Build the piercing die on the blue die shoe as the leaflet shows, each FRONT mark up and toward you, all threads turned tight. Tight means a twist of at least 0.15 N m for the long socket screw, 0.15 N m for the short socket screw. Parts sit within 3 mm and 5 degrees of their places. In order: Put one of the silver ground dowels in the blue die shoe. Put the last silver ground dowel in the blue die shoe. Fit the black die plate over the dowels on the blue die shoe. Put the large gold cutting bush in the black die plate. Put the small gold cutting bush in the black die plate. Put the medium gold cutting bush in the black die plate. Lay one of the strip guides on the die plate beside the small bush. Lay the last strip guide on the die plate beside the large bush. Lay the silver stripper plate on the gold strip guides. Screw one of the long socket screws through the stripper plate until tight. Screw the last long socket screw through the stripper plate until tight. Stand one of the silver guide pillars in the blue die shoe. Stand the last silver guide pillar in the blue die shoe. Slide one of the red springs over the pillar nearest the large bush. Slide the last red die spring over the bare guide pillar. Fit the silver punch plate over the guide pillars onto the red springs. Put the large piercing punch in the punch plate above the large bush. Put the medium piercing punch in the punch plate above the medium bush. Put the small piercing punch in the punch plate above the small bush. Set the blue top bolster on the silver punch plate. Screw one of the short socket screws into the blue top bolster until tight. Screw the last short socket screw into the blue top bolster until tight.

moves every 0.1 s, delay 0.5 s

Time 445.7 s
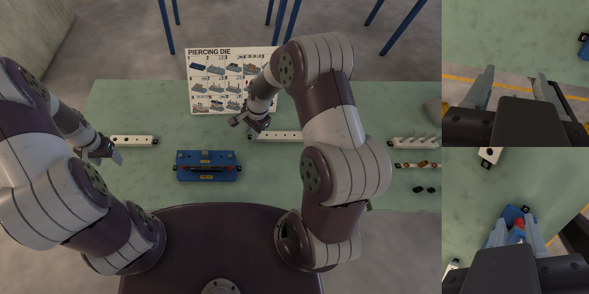C561 R537674360500600498578499437029e541561320 L405673330500600500600500501063e427557299 E499561

R556517519501457499500
R554521519501457499500
R552526519501457498500
R545532516501460498500
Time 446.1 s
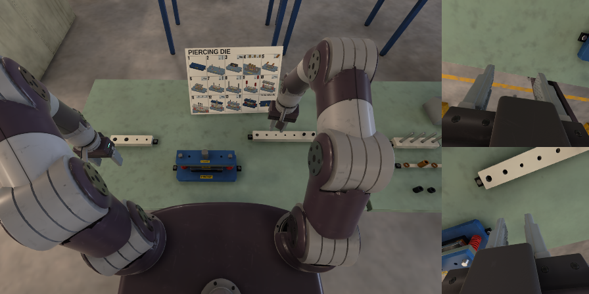C561 R558678368499600499600501490029e552565324 L405673330500600500600500501063e427557299 E499561

R537537512501463499500
R523533507501477499500
R511526503502490499500
R503513501502497499500
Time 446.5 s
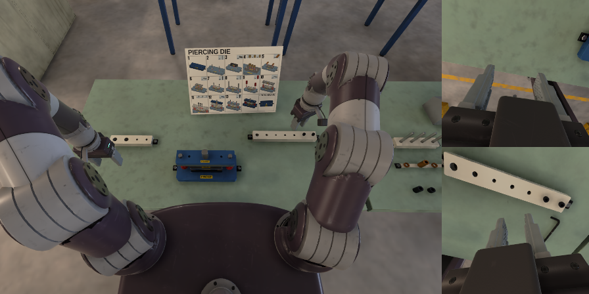C561 R582687376499600499584502554029e567577330 L405673330500600500600500501063e427557299 E499561

hold
hold
hold
hold
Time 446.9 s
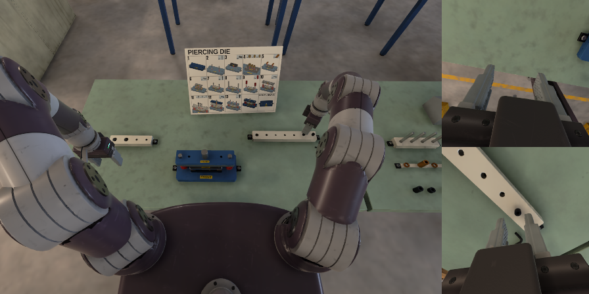C561 R595702381499600499552502585029e576596334 L405672330500600500600500501063e426556299 E499561

hold
R500499500
hold
R499499500
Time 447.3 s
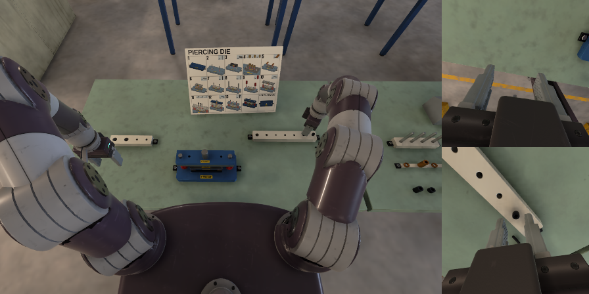C561 R596704381500600500551500586029e577599334 L405673330500600500600500501063e427557299 E499561

hold
hold
hold
R501507498499500500500
R501514498
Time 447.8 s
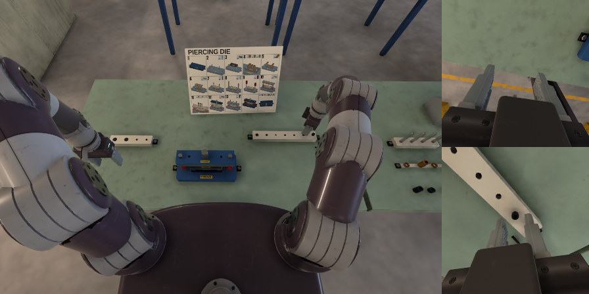C561 R596704381500600500551500586029e576599334 L405673330500600500600500501063e426557299 E499561

R500515498
R500513499
R500507499
hold
hold
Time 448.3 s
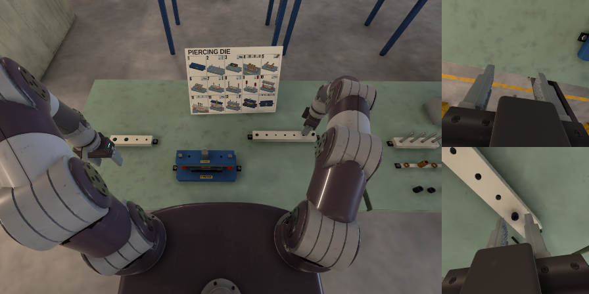C561 R596705381500600500551501586029e576601335 L405673330500600500600500501063e427557299 E499561

R500499499500500500471
hold
hold
hold
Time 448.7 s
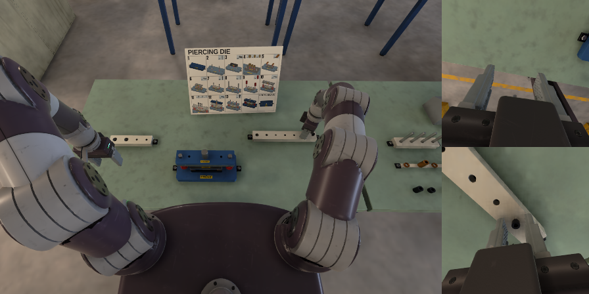C561 R596711381499600499551501586029e577606335 L405673330500600500600500501063e426557299 E499561

hold
hold
R500489499
R499478499
